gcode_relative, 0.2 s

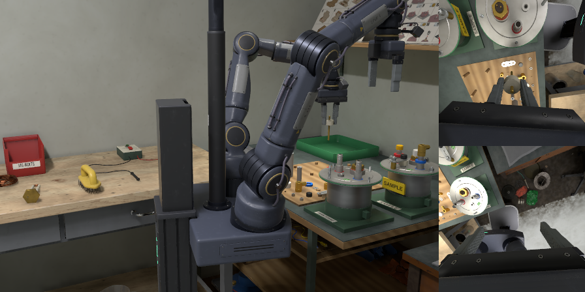R 413 -162 495, 0 0 -100, 0 -100 0, 110. L 441 236 314, 0 0 -100, -100 1 0, 30. Base. Camera -293 -1360 655, 19 95 -25, 98 -20 -1

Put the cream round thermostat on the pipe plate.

T2 G91 G1 X-4.5 Y-54.4 Z10.0 A0.0 B0.0 C0.0 S0.3
